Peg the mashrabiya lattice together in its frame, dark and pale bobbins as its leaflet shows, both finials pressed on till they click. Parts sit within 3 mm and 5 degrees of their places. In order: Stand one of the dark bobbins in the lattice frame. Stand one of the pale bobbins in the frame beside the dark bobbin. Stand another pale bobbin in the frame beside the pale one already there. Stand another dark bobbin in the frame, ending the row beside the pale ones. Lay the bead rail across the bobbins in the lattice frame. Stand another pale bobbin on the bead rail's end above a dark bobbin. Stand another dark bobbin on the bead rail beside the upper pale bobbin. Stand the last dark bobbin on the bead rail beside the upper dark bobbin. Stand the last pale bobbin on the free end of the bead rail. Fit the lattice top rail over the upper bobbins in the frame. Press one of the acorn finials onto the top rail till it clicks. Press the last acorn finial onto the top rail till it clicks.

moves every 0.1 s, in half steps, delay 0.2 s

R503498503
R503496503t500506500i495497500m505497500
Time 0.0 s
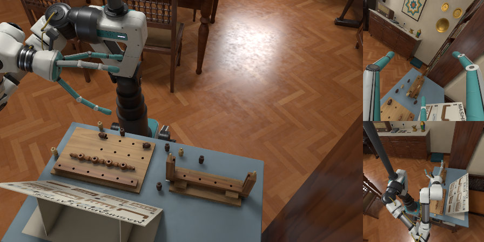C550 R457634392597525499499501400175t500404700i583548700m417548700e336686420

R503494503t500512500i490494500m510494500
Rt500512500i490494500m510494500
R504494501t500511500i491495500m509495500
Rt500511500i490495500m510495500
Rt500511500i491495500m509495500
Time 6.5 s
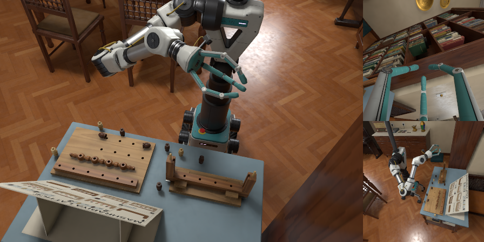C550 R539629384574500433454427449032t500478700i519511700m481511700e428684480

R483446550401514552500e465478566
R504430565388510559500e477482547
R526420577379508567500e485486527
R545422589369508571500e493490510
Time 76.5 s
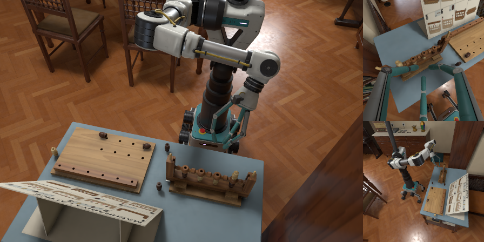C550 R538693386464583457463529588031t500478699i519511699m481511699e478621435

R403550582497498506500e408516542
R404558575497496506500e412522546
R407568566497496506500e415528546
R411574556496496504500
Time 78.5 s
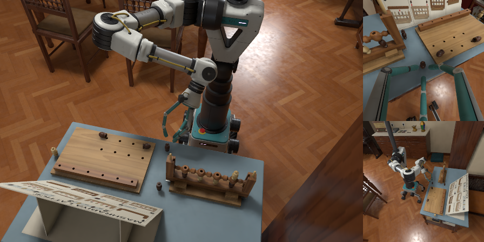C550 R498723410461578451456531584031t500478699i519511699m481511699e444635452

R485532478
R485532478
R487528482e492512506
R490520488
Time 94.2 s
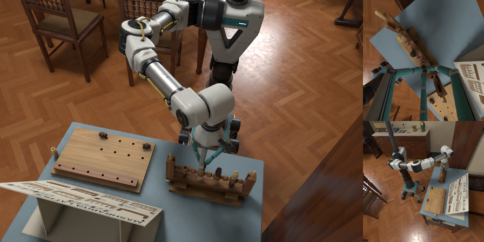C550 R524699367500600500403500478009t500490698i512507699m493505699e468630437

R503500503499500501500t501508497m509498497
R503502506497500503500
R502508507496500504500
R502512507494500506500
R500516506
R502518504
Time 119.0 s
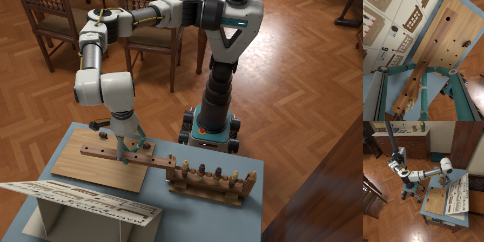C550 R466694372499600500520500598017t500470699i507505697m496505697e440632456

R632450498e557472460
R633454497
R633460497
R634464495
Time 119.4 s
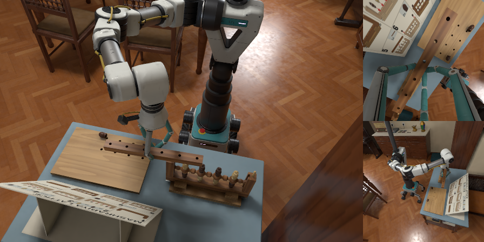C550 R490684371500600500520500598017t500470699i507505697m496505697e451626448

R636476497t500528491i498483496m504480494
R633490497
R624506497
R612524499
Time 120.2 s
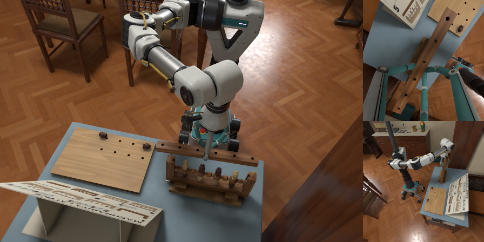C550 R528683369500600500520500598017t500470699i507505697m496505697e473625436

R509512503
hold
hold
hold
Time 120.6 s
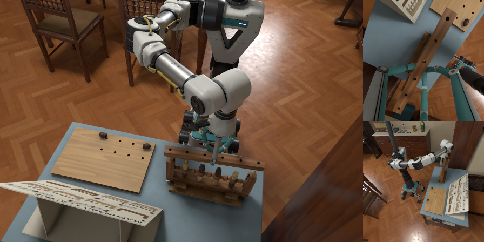C550 R532687368500600500520500598017t500470699i507505697m496505697e473626435

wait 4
R503498503500502503500
R503502503499502504500
R504506501499504507500
R504510501497506509500
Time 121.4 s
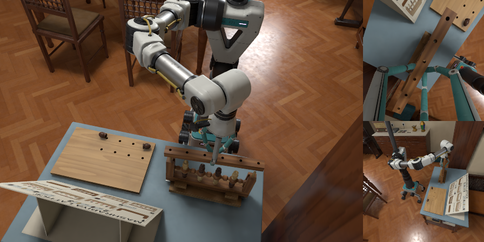C550 R531688368500600500521500598017t500470699i507505697m496505697e473627435

R504510501
R503512503
R503512503
R503512503
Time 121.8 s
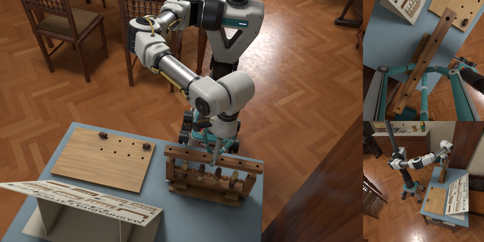C550 R532689368496600499523502597017t500470699i507505697m496505697e475626435

R503514503
R503516503
R501522501
R501526501
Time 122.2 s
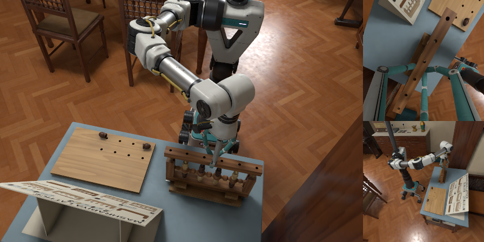C550 R532692368495600499524502597017t500470699i507505697m496505697e475627435

R501528501
R503524503
R503518503
R503512503
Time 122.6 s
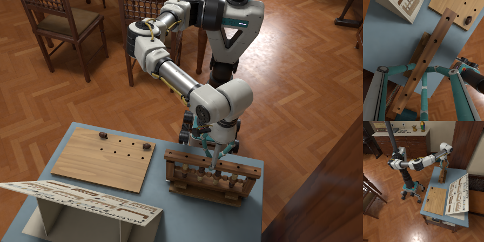C550 R531697368495600499524502597017t500470699i507505697m496505697e474630434

hold
hold
hold
hold
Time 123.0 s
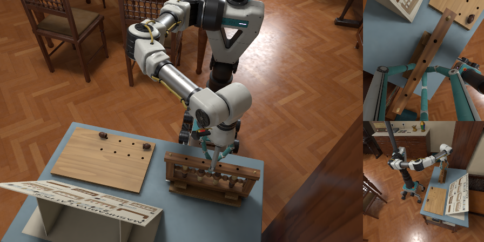C550 R532699368496600499524502597017t500470699i507505697m496505697e474631434

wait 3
Rt500515496i498493498m503492498
Rt500501500i500500501m500500501
Rt500499500i501500500m499500500
Rt500498500i502500500m498500500
R501494501t500498499i503500499m498500499
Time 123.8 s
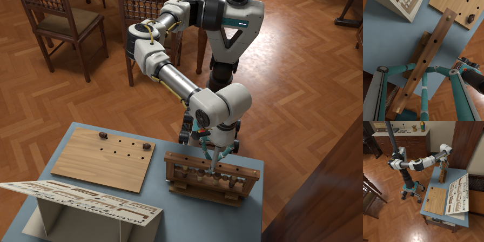C550 R532699368496600499524502597019t500469699i507506698m496507698e474631434

R501492501t500498500i503501500m497501500
R503488503t500492500i514507501m485506501
R504480501t500492501i517509502m479509502
R504462501t500495501i515508502m482508502
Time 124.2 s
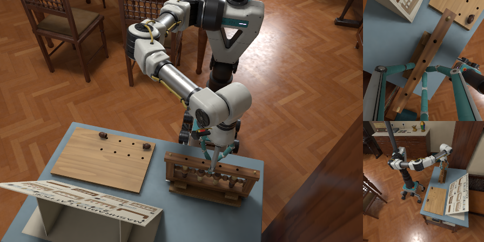C550 R531699368496600499524502597025t500466699i511507697m493508697e474631434

R506442503t500501500i508504501m490505501
R506424503t500503500
R504416504t500504500
R504426501t500504500m499500500
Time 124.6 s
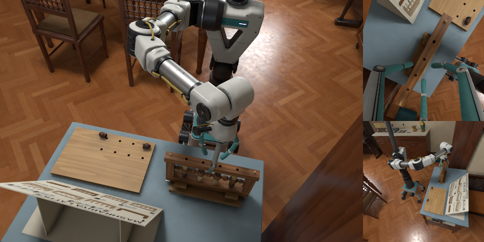C550 R532693368496600499524502597056t500460699i528516699m473517700e474629434

R503444503t500504500
R503466503t500503500
hold
hold
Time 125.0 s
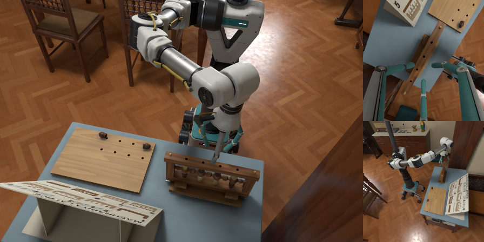C550 R532682369496600499524502597054t500465699i528516699m472517700e477623435

hold
hold
B498503500
B492513500
B485526500
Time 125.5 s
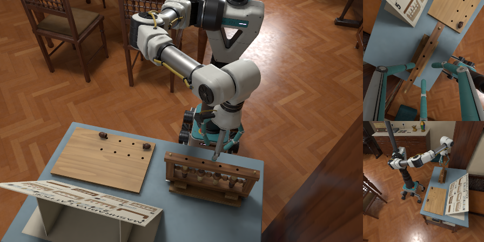C550 R532680369496600499524502597053t500466699i528516699m472517700e477622435

B478538500
R518496501500500503500 B473546500
R513498501 B472548500
B474545500
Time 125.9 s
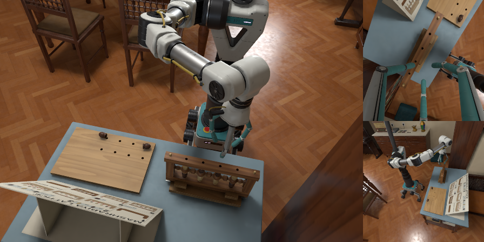C550 R542680373496600499524502597053t500466699i528516699m472517700e489622439

B478537500
B484525500
B492511500
hold
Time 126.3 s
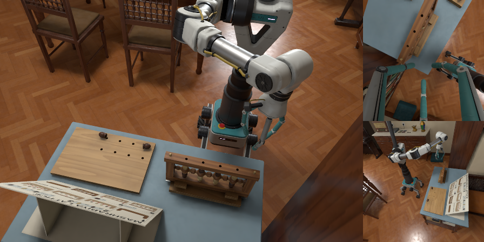C550 R567680380494600499524502597053t500466699i528516699m471517700e511622447

hold
hold
hold
hold
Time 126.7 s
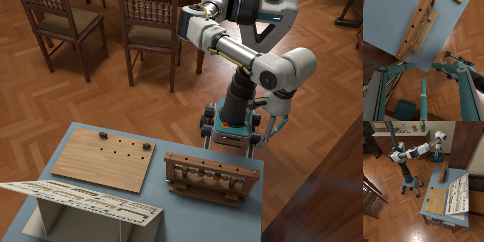C550 R567681382495600499524502597053t500466699i528516699m471517700e511622449

hold
hold
hold
hold
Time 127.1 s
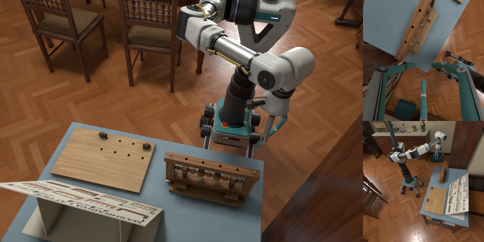C550 R568680382495600499524502597053t500466699i528516699m471517700e513622449

R493492504t500501500m501499500
R482488508500498500500t500505500i496498500m504497500
R456480514500496500500
R431478520500492497500t500505500m504498500
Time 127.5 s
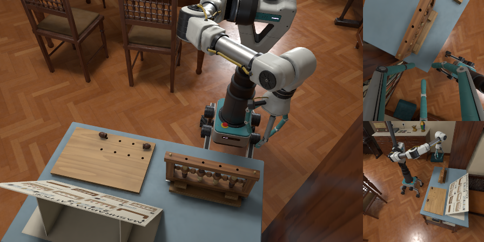C550 R568680382495600499524502597053t500467699i528516699m472517700e513622449

R406480526500490497500t500505500i496498500m504498500
R388486531500490497500t500502500i498499500
R378496533500490497500t500509498i489493497m511493497
R374504534500490497500t500501500i500499500m501500500
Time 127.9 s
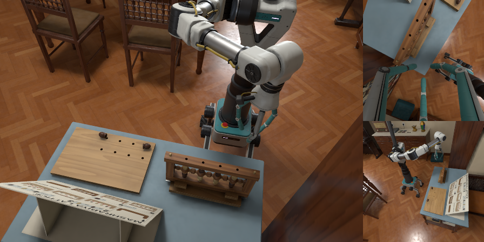C550 R555677385497600499520502598040t500474699i523513699m477513699e500622455

R374512534501488499500t500507498i492495498m508495498
R374518534501488499500t500497501i504503502m495503502
R375520533501488499500
R375524533500490497500
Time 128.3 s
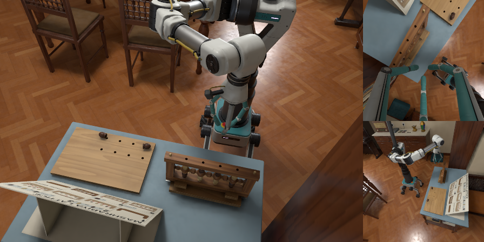C550 R537678389498600499515502599029t500478699i518510698m482510698e488624462

R375524533500490497500e428522567
R374526534499490499500e432522568
R374528534499488499500
R374530534500488500500
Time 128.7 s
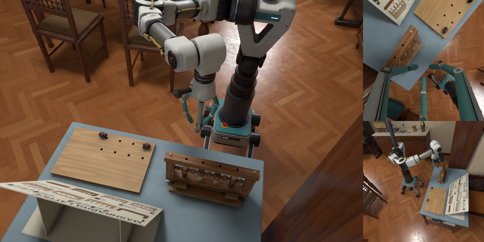C550 R516682395500600499508501600035t500476699i521512699m479512700e475628472

R375532533501490499500
R378532533500490497500
R376534534499490499500
R376536534499488499500
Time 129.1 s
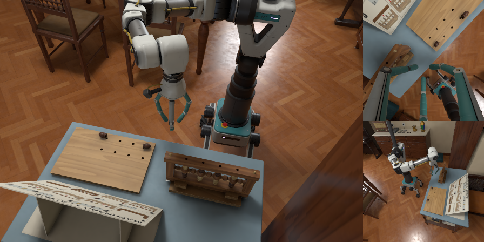C550 R495687400501600498502502600036t500476699i521512699m479512700e465632483

R378538533499488499500
R378538533499488499500
R378540533499490499500
R378542533500490500500e482520533
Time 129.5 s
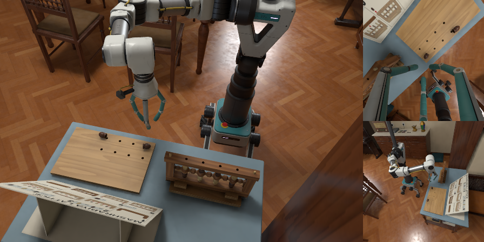C550 R472694405504600498495502600036t500476699i521512699m479512700e457638495

R379546531499490499500e485516530
R382548531499490499500e488520524
R385556531499490499500e491522519
R389560530499488499500e493528507
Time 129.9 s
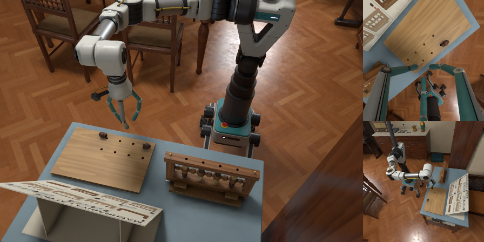C550 R454701409505600498489502599036t500476699i521512699m479512700e455641500

R400564527499490499500e497528506
R416566525499490499500
R438558519
R459546514499494501500
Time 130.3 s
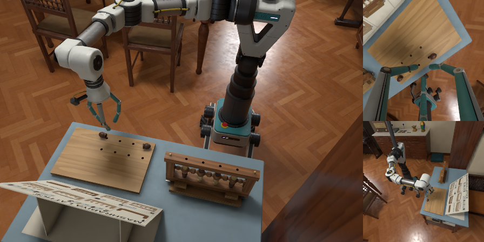C550 R436711414507600498483503599036t500476699i521512699m479512700e453644503

R480530506
R493516504
hold
hold
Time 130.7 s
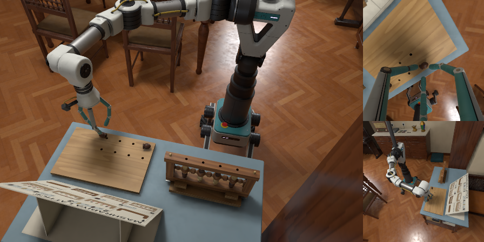C550 R427720416508600498480504598036t500476699i521512699m479512700e453648503

hold
hold
hold
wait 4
R504496501
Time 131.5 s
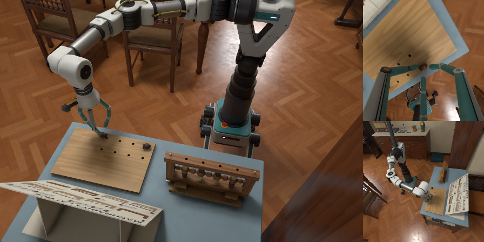C550 R427721416507600497480504598036t500476699i521512699m479512700e453648503

R506494500
hold
R504496501
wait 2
R504506504
R506518506
R506530506
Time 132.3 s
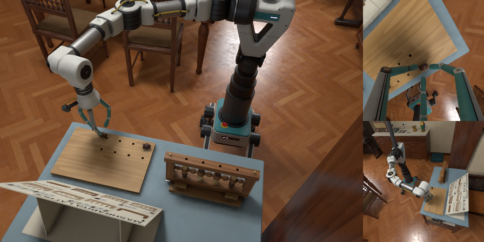C550 R427721416507600497480504598036t500476699i521512699m479512700e453648503

R506538506
R504540504
R506536503
R506526503
